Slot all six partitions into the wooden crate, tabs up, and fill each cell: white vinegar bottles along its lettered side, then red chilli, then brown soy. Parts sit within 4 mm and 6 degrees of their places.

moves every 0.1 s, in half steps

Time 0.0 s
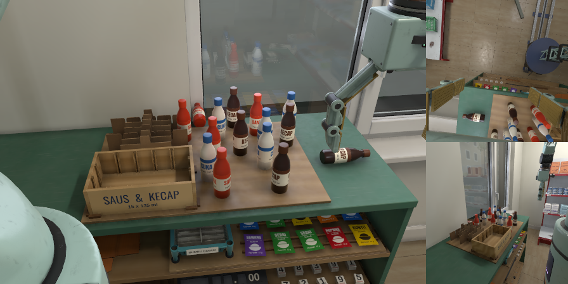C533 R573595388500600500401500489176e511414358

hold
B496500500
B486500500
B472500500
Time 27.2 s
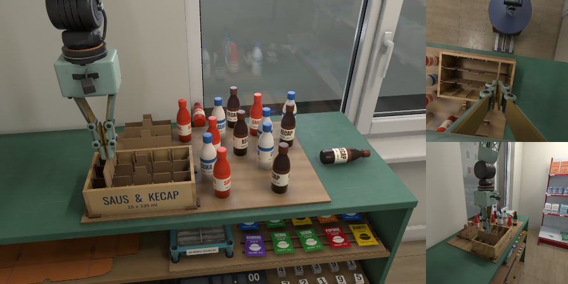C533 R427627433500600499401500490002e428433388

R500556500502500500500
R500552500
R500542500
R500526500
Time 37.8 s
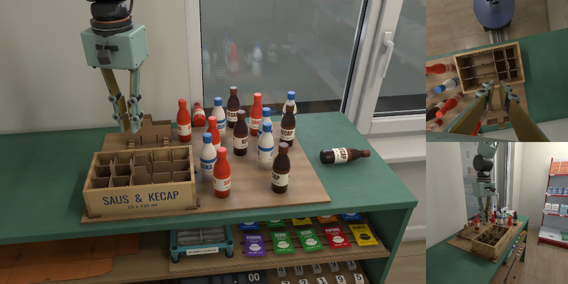C533 R440614449500600500405500530016e437430385

R500484600500576500500
R499492603500576500500
R498498599502576500500
R500504600504576500500
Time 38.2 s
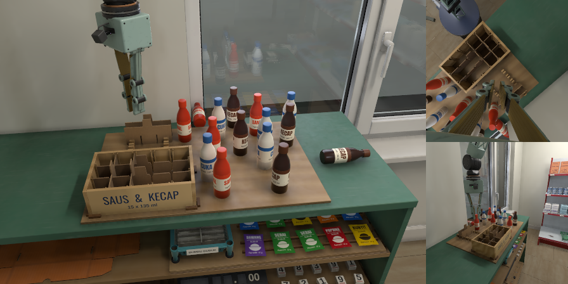C533 R441612470500600498435501576016e436438393

R498514601504574500500
R498524599504574500500
R501546586504566500500
R501566568504552500500
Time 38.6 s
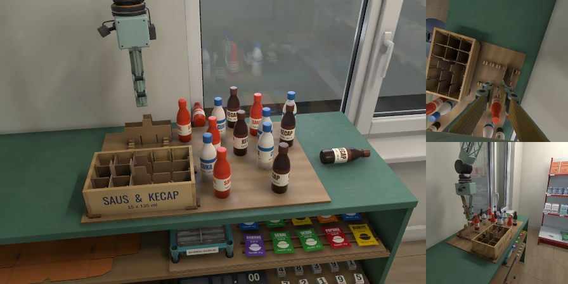C533 R441619489500600497480502598016e437452404

R500570542506532499500
R500560518
R500536502
R500520500
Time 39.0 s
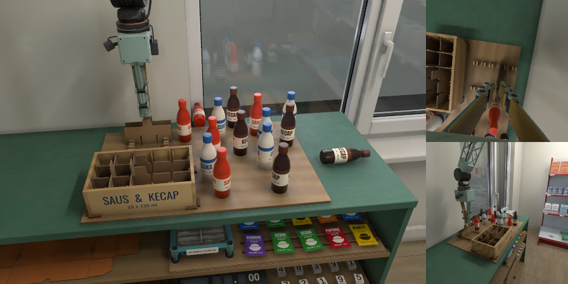C533 R441629493500600499489501599016e437461410

hold
hold
hold
hold
hold
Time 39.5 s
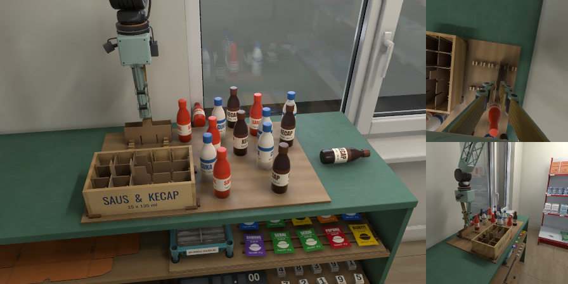C533 R441630493500600500489500599016e437461410

R500514500
R500528500
R500542500
R500544500
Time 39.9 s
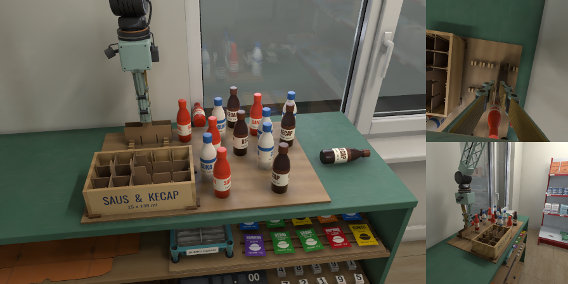C533 R441635493500600500489500599016e437465412

R500538500
R500528500500502500484
R500514500
hold
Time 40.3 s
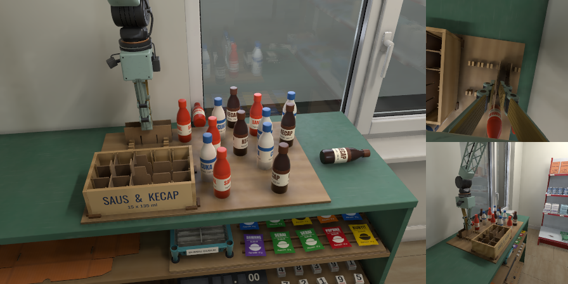C533 R441641493500600500490500599007e437469414

hold
hold
hold
R500496500
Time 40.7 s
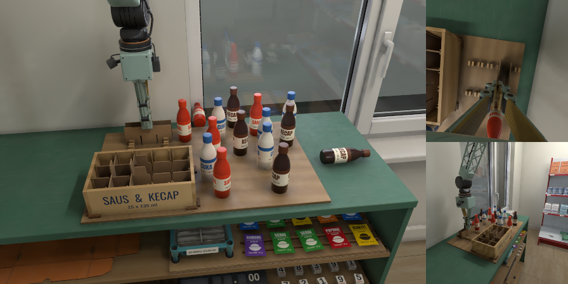C533 R441641493500600500490500599002e437469414

R500478500
R500452498500498500500
R503420490500490500500
R505402473500480498500
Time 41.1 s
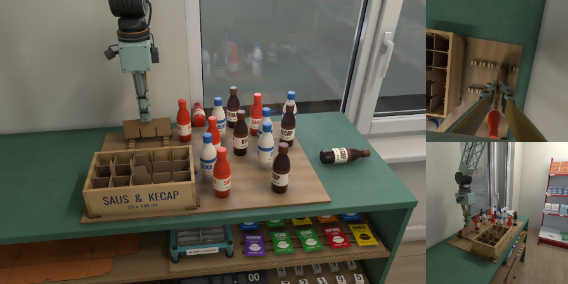C533 R441632492500600501487499599002e437462410

R512400444500460496500
R518410420498440496500
R520430407498430496500
R522444403497428494500
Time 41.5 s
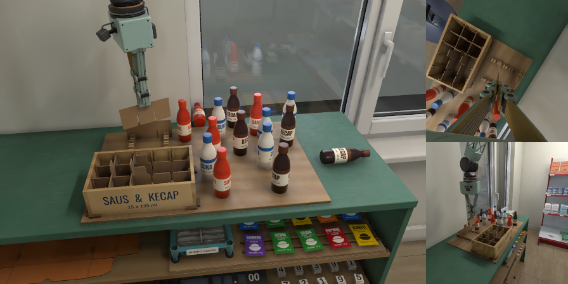C533 R444613478502600504450497587002e438441395

R520458403497426494500
R522464403497426494500
R522470405498428496500
R520476405498430496500
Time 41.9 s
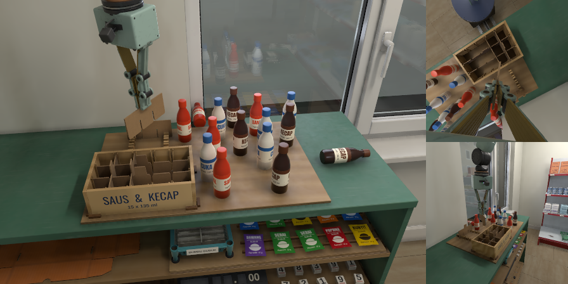C533 R448605458503600508413499549002e440426380

R519488412498434498500
R518500420500440498500
R517518428500446498500
R514544438498454500500
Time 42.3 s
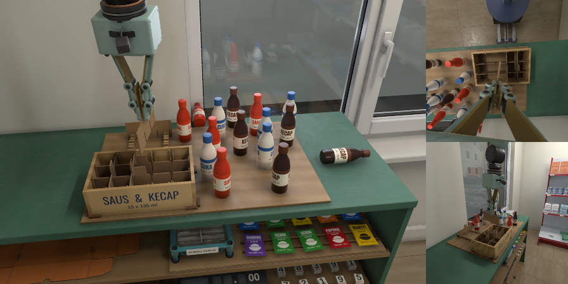C533 R452604440500599511400500505002e443418372

R510560459498466500500
R506560479498482500500
R499540494
R500522500
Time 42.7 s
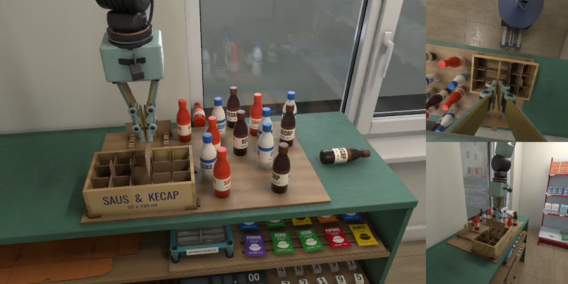C533 R453616434498599510401500489002e447424378

R500508500
hold
R500500500
hold
hold
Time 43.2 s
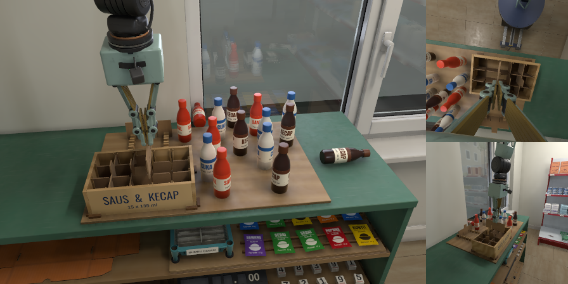C533 R453617434499599510401500489002e447425378

R500510500
R500522498
R502526496
R501522494498500500500
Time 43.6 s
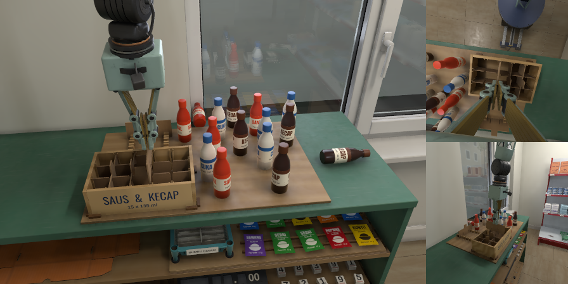C533 R453620434499599510401500489002e447427381

R500518498494500499500
R499520506488500497500
R499526510486500497500
R499536508490500497500
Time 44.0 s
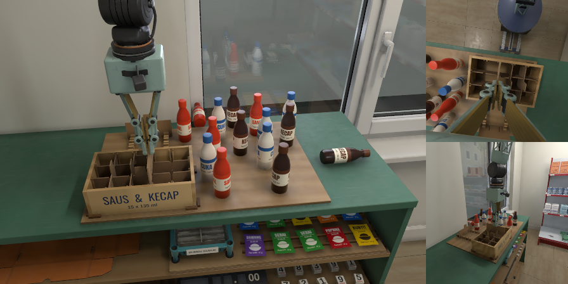C533 R453625435500600502401500489002e447432386

R498548504496500498500
R500554502
R502552502
R500542500
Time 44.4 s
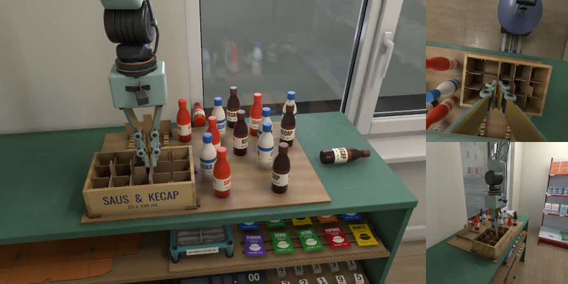C533 R453635436500600499401500489002e447441394

R500526500
R500514500
R500504500
hold
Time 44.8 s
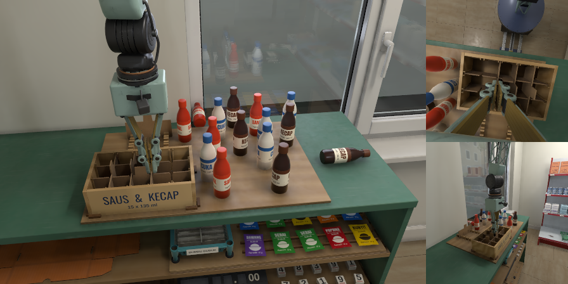C533 R453639436500600500401500489002e447443396

hold
R500502500500500500510
hold
hold
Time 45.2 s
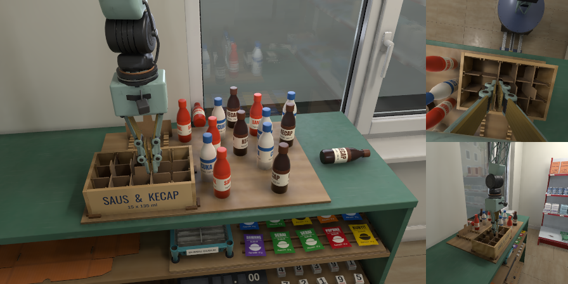C533 R453639436500600500401500489012e447443396

hold
hold
hold
R500486500
R500464500
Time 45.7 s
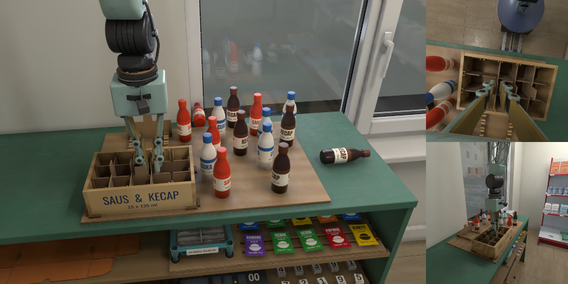C533 R453639436500600500401500489016e447443396

R498432502500502500500
R497402510500508500500
R493396531500522500500
R487414564498544500500
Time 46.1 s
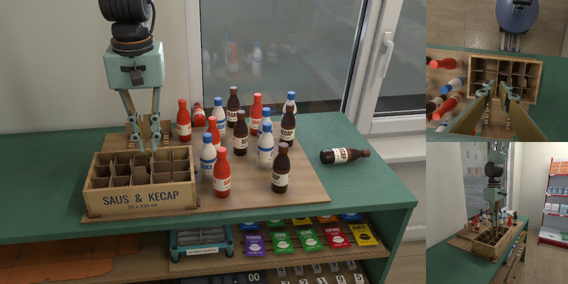C533 R452620438500600501400500497016e445430385

R482446594498562502500
R477472609498572502500
R476486613500576500500
R476494615500578500500
